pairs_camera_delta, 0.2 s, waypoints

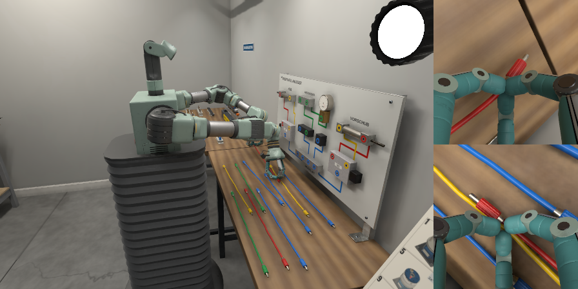R 302 166 1230, 11 99 -12, -12 13 98, 7, tips 0 -15 133, 9 2 137, -10 3 138. L 224 1 1549, -4 66 75, -15 -74 65, 1, tips 0 7 133, 8 -4 133, -8 -5 133. Base. Camera 610, -4 -93 -35

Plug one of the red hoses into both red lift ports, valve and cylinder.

R: position x=+1 y=+7 z=-4 rotation rx=-0.3 ry=+0.1 rz=+0.1 grip=-7 index index_x=-13 index_y=-4 index_z=-3 middle middle_x=+13 middle_y=-5 middle_z=-4 | L: position x=+0 y=-1 z=+2 rotation rx=+0.1 ry=-0.1 rz=+0.0 grip=+20 thumb thumb_x=+0 thumb_y=-19 thumb_z=-19 index index_x=-26 index_y=+14 index_z=-30 middle middle_x=+27 middle_y=+15 middle_z=-30 | base forward=+0 left=+0 turn_left=+0.0
